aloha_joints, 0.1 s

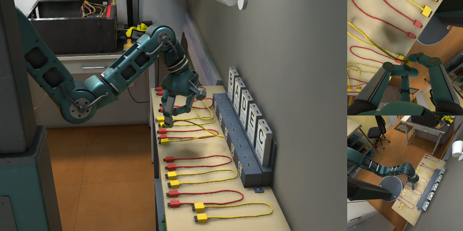R joints 67 22 103 -13 -97 -162, 227 -395 104, -2 16 -99, 1 99 16, 22, tips 0 22 124, 16 9 151, -15 8 151. Torso joints 670. Base. Camera -807 -291 688, 87 -9 -48, -10 -99 0
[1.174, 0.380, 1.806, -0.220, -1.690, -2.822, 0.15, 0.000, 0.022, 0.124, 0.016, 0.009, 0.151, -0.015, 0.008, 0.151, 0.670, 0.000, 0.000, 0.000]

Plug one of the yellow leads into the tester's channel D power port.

[1.119, 0.350, 1.990, -0.332, -1.710, -2.816, 0.04, 0.000, 0.022, 0.124, -0.006, -0.004, 0.138, 0.007, -0.004, 0.138, 0.670, 0.000, 0.000, 0.000]
